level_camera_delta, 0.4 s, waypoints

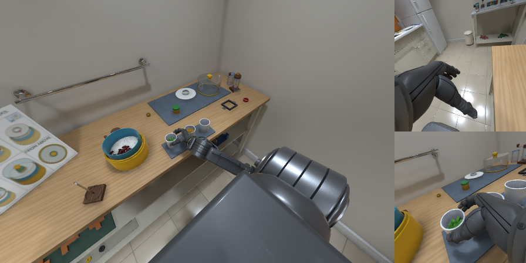R -117 517 411, -82 55 15, 18 0 98, 63, tips 13 1 105, 20 76 105, 5 77 106, -9 34 55, -18 33 50. L -461 438 -90, -39 91 15, 24 -5 97, 81, tips 13 10 103, 18 -89 104, 3 -90 105, -11 -90 102, -24 -88 86. Base. Head -40 49. Camera 590, 0 75 66, 100 0 0

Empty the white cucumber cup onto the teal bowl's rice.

R490515502500500500489t500506500i501498500m500492500r500500499l500500500 L500500500500500500500t500500500 B500500500
